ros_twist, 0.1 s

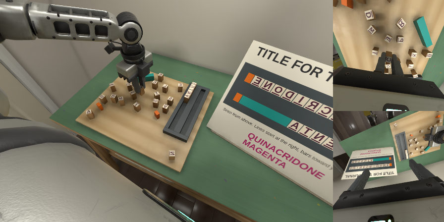R 402 28 463, 0 0 -100, 0 100 0, 110. L 401 334 90, 0 0 -100, 99 -10 0, 17. Base. Head 32 53. Camera 103 39 496, 51 31 -80, 52 -85 0

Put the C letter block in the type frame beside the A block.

right_twist: {linear: {x: 0.000, y: 0.000, z: 0.000}, angular: {x: 0.00, y: 0.00, z: 0.00}}
right_gripper: {position: 0.110}
left_twist: {linear: {x: 0.044, y: -0.118, z: 0.014}, angular: {x: -0.02, y: 0.01, z: 1.36}}
left_gripper: {position: 0.010}
cmd_vel: {linear: {x: 0.000, y: 0.000}, angular: {z: 0.00}}
head: {pan: 0.00, tilt: 0.00}
